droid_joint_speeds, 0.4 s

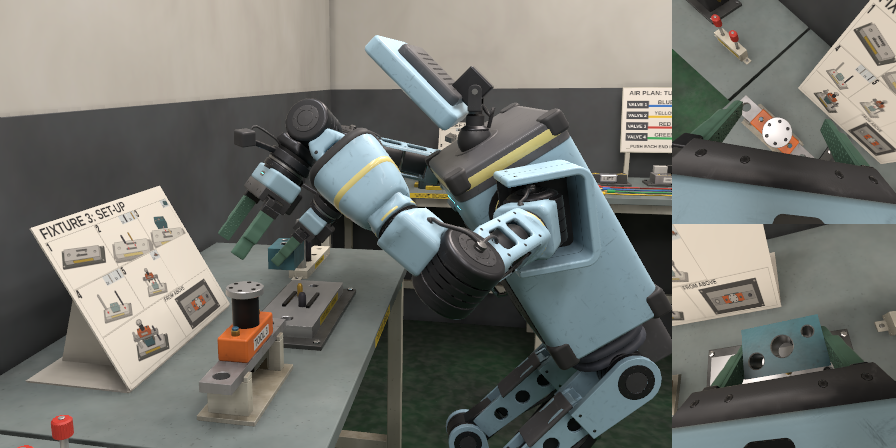R joints 136 5 -97 103 -118 94 106, 541 28 126, 66 -12 -74, -16 -99 1, 90. L joints 112 61 -44 105 -120 104 48, 578 424 253, 59 20 -78, 33 -94 1, 110. Torso joints 331. Base. Camera 411 1386 490, 1 -98 -22, -100 -1 -1

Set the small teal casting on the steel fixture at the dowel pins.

[-0.11, -0.34, -0.04, -0.12, -0.03, 0.14, 0.27, 0.29, -0.01, 0.00, 0.00, 0.00, 0.00, -0.01, 0.00, 0.00, 0.004, 0.000, 0.000, 0.000]
